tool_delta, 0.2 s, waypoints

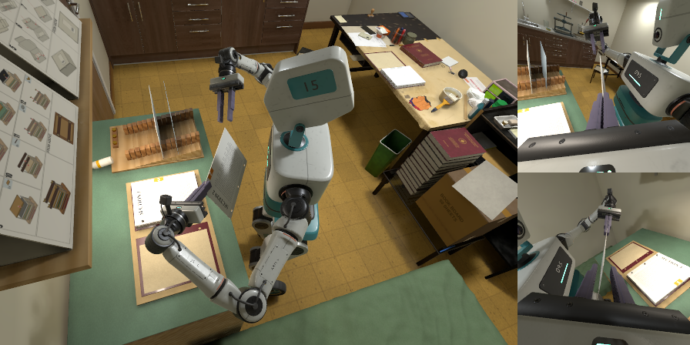R -40 770 808, 3 45 -89, -86 46 20, 31. L -82 815 527, 37 30 88, 87 -46 -21, 2. Base. Camera 1151, 9 80 59, 99 -12 0

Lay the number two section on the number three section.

R501498527499500500500 L500500500500501500498 B500500500
